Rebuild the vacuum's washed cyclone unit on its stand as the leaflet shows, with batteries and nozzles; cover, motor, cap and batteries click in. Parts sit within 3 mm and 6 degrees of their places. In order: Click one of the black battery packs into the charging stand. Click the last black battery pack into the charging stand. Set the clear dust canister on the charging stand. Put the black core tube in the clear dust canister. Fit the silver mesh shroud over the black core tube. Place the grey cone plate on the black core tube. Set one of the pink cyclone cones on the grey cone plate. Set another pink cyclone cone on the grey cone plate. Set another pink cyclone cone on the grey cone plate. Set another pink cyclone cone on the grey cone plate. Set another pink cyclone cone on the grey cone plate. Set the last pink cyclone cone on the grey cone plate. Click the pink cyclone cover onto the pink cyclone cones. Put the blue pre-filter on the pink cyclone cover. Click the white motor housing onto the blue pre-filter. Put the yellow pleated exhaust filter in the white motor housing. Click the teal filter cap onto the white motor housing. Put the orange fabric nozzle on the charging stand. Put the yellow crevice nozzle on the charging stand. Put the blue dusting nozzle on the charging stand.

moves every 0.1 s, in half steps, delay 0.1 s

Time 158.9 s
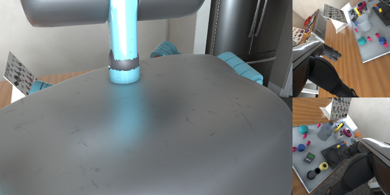C529 R495616460500600500440500580096t515488623i521606624m504606625e569600413 L432616397500600500560500420096t515512623i521394624m504394625e428617327

hold
B499499500
B498496501
B495492502
B493487504
B490483505
B488480505
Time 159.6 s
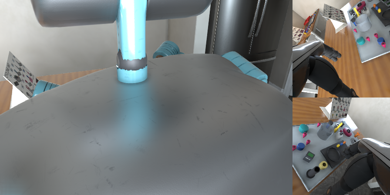C529 R498616460500600500439500579096t515488623i521606624m504606625e572600414 L435616397500600500561500421096t515512623i521394624m504394625e432617327

B486476506
B484472508
B481468509
B479465509
B477462510
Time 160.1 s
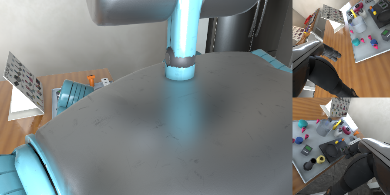C529 R512616463500600500437500577096t515488623i521606624m504606625e590600420 L451616398500600500563500423096t515512623i521394624m504394625e453617327

B476459511
B474456512
B473452513
B471450513
B470448514
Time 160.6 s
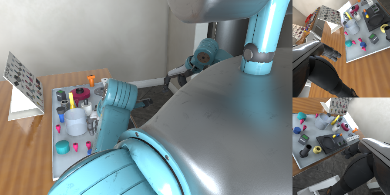C529 R533616467500600500433500574096t515488623i521606624m504606625e614600428 L476616399500600500567500426096t515512623i521394624m504394625e481617329

B468445515
B467443515
B466442515
B466440516
B465439517
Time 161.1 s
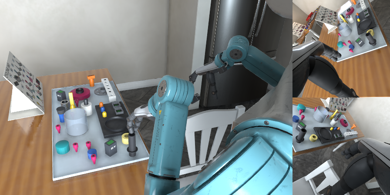C529 R561616474500600500429500570096t515488623i521606624m504606625e644600440 L507616403500600500571500430096t515512623i521394624m504394625e517617333

B464438517
B464437517
B464437517
B463437517
B463437517
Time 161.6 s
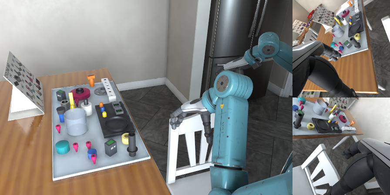C529 R590616484500600500424500566096t515488623i521606624m504606625e675600455 L541616409500600500576500434096t515512623i521394624m504394625e556617340

B464437517
B464437516
B464438516
B465440516
B466441516
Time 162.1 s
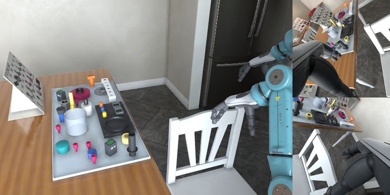C529 R617616494500600500421500561096t515488623i521606624m504606625e700600468 L572616417500600500579500439096t515512623i521394624m504394625e587617348

B467443516
B468445515
B469447514
B471449513
B472452513
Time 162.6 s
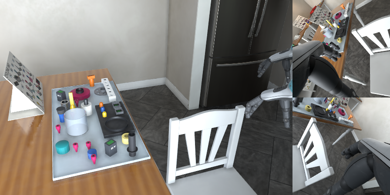C529 R642616506500600500417500556096t515488623i521606624m504606625e727600485 L602616426500600500583500444096t515512623i521394624m504394625e621617358

B474454512
B475457512
B477461511
B479464510
B481467508
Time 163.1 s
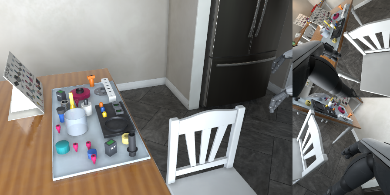C529 R662616516500600500415500552096t515488623i521606624m504606625e747600500 L626616435500600500585500448096t515512623i521394624m504394625e648617368

B483471508
B485475507
B487479506
B489482505
B492486504
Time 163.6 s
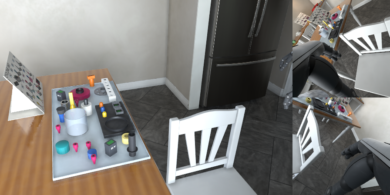C529 R675616524500600500413500550096t515488623i521606624m504606625e761600510 L641616441500600500587500450096t515512623i521394624m504394625e666617375

B495490502
B497495501
hold
B501497501
B503493503
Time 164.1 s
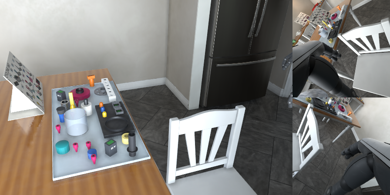C529 R677616525500600500413500549096t515488623i521606624m504606625e764600512 L644616443500600500587500451096t515512623i521394624m504394625e669617377

B505489506
B507485508
B509480509
B511477511
B513473513
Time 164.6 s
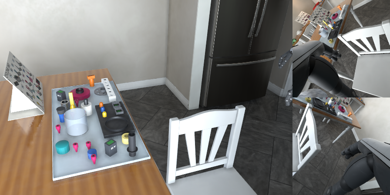C529 R675616531500600500412500547096t515488623i521606624m504606625e761600520 L644616448500600500588500453096t515512623i521394624m504394625e670617383

B515469515
B516466517
B518463518
B520459520
B522456521
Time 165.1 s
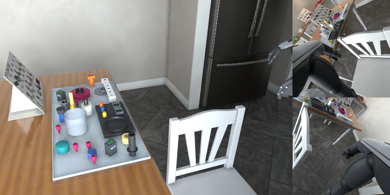C529 R668616547500600500409500542096t515488623i521606624m504606625e755600541 L642616462500600500591500458096t515512623i521394624m504394625e672617398

B523453523
B524451524
B526448526
B527446527
B528443528
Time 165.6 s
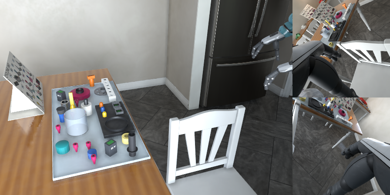C529 R654616572500600500405500532096t515488623i521606624m504606625e739600579 L636616485500600500595500468096t515512623i521394624m504394625e673617428

B529441529
B531440530
B531438530
B532437531
B532436532
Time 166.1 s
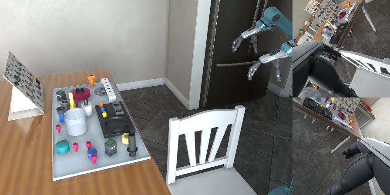C529 R636616597500600500403500522096t515488623i521606624m504606625e723600609 L628616508500600500597500478096t515512623i521394624m504394625e671617452

B533435532
B533434532
B533434532
B533435532
B533435532
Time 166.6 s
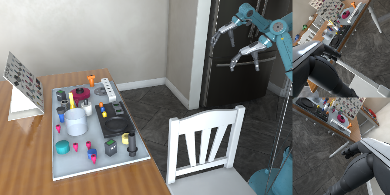C529 R613616624500600500400500510096t515488623i521606624m504606625e697600646 L616616535500600500600500490096t515512623i521394624m504394625e665617484

B532435532
B532436532
B532437532
B531438531
B530440530
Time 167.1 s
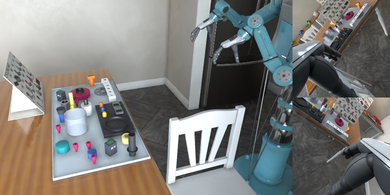C529 R586616647500600500400500497096t515488623i521606624m504606625e667600680 L600616559500600500600500503096t515512623i521394624m504394625e655617515

B529441528
B528443527
B527445527
B526448526
B525451525
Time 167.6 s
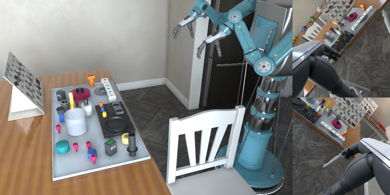C529 R560616665500600500401500486096t515488623i521606624m504606625e637600707 L584616579500600500599500514096t515512623i521394624m504394625e643617541

B524453523
B522456521
B520459520
B518463519
B516466517
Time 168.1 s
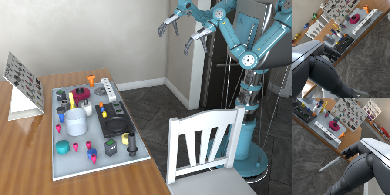C529 R538616677500600500403500478096t515488623i521606624m504606625e611600725 L569616594500600500597500522096t515512623i521394624m504394625e632617561

B514469515
B513473513
B511477511
B509481509
B507485507
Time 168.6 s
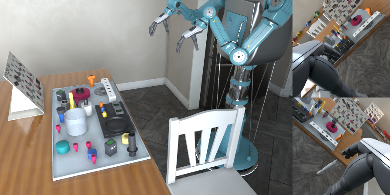C529 R523616684500600500404500472096t515488623i521606624m504606625e593600736 L559616602500600500596500528096t515512623i521394624m504394625e623617573

B505489505
B503493504
B502497502
B505500501
B512500501
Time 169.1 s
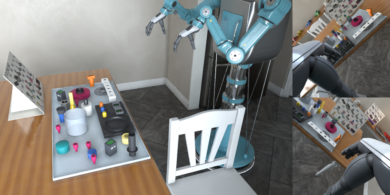C529 R518616686500600500404500470096t515488623i521606624m504606625e587600739 L556616605500600500596500530096t515512623i521394624m504394625e620617577

B522500502
B531499503
B540499505
B547499506
B553500506
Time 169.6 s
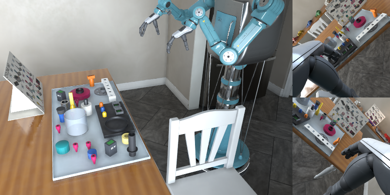C529 R505616681500600500405500470096t515488623i521606624m504606625e574600735 L543616600500600500595500530096t515512623i521394624m504394625e608617573

B558500506
B562500507
B565499508
B567499508
B567500508
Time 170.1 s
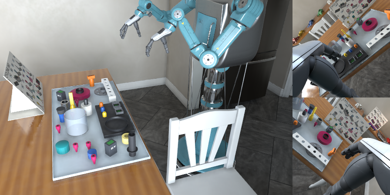C529 R473616667500600500406500467096t515488623i521606624m504606625e540600723 L513616587500600500594500533096t515512623i521394624m504394625e579617562

B566500508
B564500507
B560499507
B555499506
B549500506
